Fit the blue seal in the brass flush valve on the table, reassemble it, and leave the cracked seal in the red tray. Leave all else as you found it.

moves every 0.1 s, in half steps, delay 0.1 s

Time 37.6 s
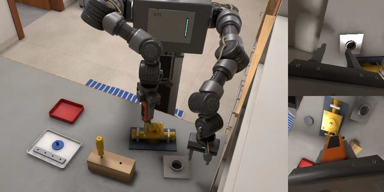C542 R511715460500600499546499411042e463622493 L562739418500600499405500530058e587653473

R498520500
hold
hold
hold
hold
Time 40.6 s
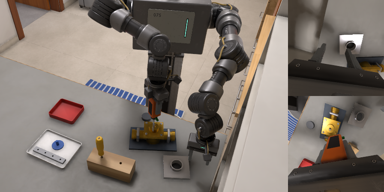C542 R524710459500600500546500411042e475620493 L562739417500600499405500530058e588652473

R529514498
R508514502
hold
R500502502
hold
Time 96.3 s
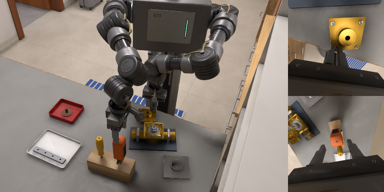C542 R485706423500600500468499405064e478634488 L522762510500600500405500530010e566665479

hold
L502500500
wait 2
L500502500
hold
L500502500
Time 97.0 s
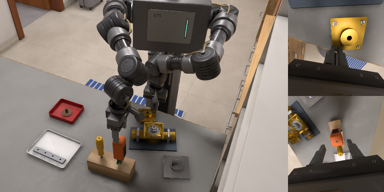C542 R485706423500600500468499405064e478634488 L522762510500600500405500530010e566665479

L500504500
hold
L500504500
L500504500
L500504500
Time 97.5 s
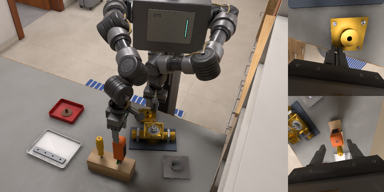C542 R485706423500600500468499405064e478634488 L522763510500600499405500530010e566666479

hold
hold
hold
L502502502
L502502502500500500512
hold
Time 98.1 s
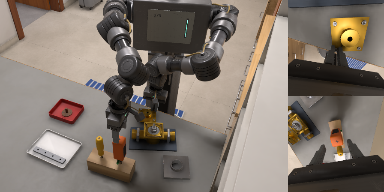C542 R485706423500600500468499405064e478634488 L522763510500600499405500530010e566667479

L500500500
hold
L500498500
L500490500
L500476500
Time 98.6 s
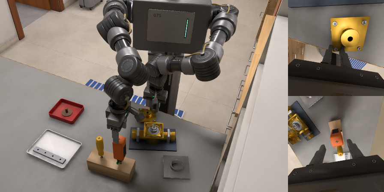C542 R485706423500600500468499405064e478634488 L522763510500600500405500530022e566666479

L498460498
L493448494
L478448481
L464454469500500500536
L459466464
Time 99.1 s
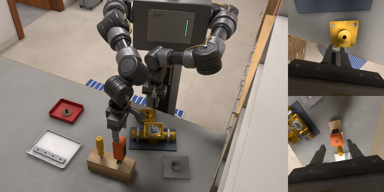C542 R485706423500600500468499405064e478634488 L518751506500600499405500530022e566657479

L466476470502500500500
L478494481
L490508491
L498512500
hold
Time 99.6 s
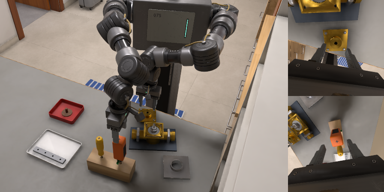C542 R485706423500600500468499405064e478634488 L513750502500600501405500530058e564656480

L500500500
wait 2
L500518498
L500536498
L502552500
L502554500e491536502
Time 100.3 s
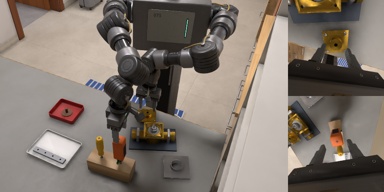C542 R485706423500600500468499405064e478634488 L513756502500600500405500530058e564661480

L500542500e491524504
L500526500500500500473
L500514500
hold
hold
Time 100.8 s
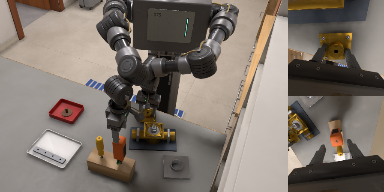C542 R485706423500600499468499405064e477633488 L513763501500600501405500530043e563665481

L500500500
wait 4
L500484502
L500462502
L500430500
L500402498
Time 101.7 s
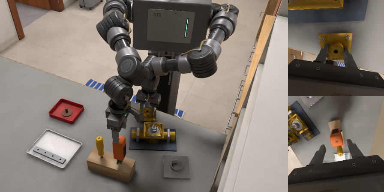C542 R485706423500600500468500405064e477633488 L513756502500600500405500530043e564660480

L501390494
L504398482e518408504
L509420451e526414504
L515442417e537436498
L520470396e539468492
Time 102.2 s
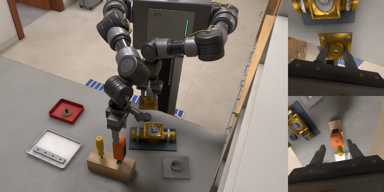C542 R484706423500600499468499405064e477634488 L515734492500600501405500530043e570640480

L521488390498500500500
L520498394
L516500409
L511510441
L507516471
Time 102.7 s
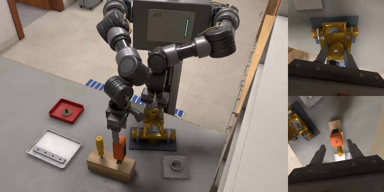C542 R485706423500600500468499405064e477634488 L520733468500600500405500530043e575640478

L502514492
hold
hold
hold
hold
hold
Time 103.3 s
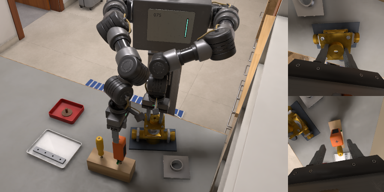C542 R485706423500600500468500405064e477634488 L520736467500600500405500530043e575641478

L502496502
hold
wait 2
L498508500
L498522500
L498536500
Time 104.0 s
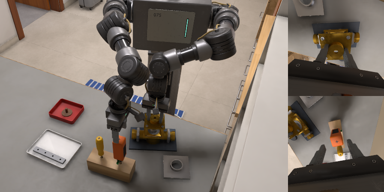C542 R485706423500600500468499405064e477634488 L520738467500600500405500530043e575643478

L500542500
L500540502
L500534502
L500522502
L500512502
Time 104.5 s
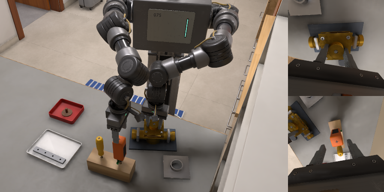C542 R485706423500600500468500405064e477634488 L520747467500600500405501530043e573650477

L500504500
hold
L502498500500498502500
hold
hold
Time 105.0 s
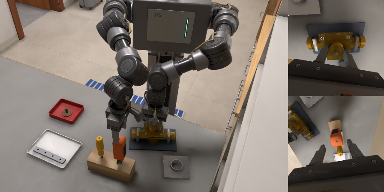C542 R485706423500600500468500405064e477634488 L520748467500600500404500529043e574651477

hold
L500500502
L500502502
L500504502
L500504500
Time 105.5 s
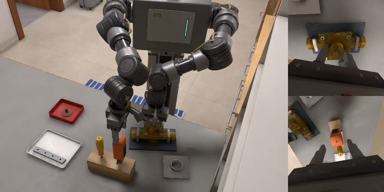C542 R485706423500600500468500405064e477634488 L520749467500600500404500529043e574651477

hold
hold
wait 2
L502502502500500500515
hold
hold
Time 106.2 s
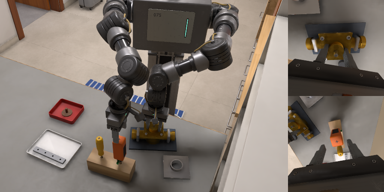C542 R485706423500600500468499405064e477634488 L520750468500600500404500530058e574652477

L500500500
R500496500 L500492500
R500490498 L500476500
R498492498 L500458500
R500502500 L500440500
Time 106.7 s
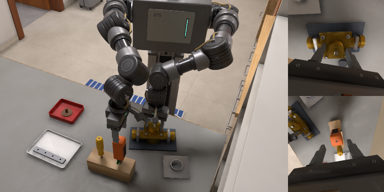C542 R485705423500600500468500405064e478633488 L520745468499600500404500529058e574649477

R500508500 L500448500
R500506500
hold
L502502500
R500500500
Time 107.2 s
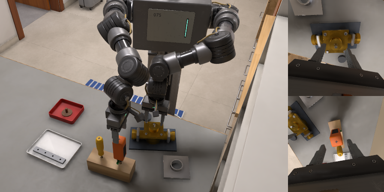C542 R485706423500600500468500405064e478634488 L520739468500600500404500529058e575644477

hold
hold
R498512502
R494528501500500498500
R496550501
R498564500
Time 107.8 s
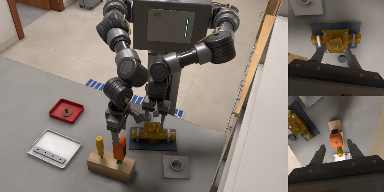C542 R484712423500600500468500405064e475637487 L520739468500600500404500529058e575644477

R500572500
R500572500 L500500500
R502566500
R502554500
R500536500
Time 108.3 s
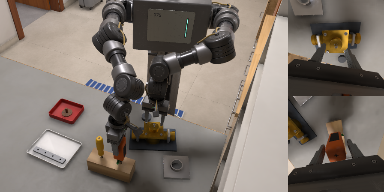C542 R484728423500600500468500405064e473646485 L520739468500600500404500529058e575644477

R500522500500500500464
R500510500
R500506500
R500502500
hold
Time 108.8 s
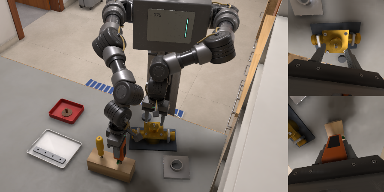C542 R484732423501600500468500405042e473648485 L520739468500600500404500529058e575644477

hold
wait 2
R500484500 L495488505503486503522
R500464500 L487476511509470506500
R500430500 L480464518512456509500e515492497
R501402504 L476458523516446510500e519492496
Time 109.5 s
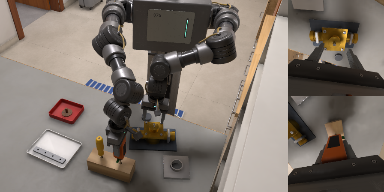C542 R484726423501600500468500405042e473644485 L517735469496600504401495512081e577644477

R502392511 L474452525518442512500
R501404523499498496500 L472452524518442512500
R500438547499496487500 L475456521516444510500
R499466569497492479500 L473458519516446510500
R498482592494490474500 L471458520516446510500
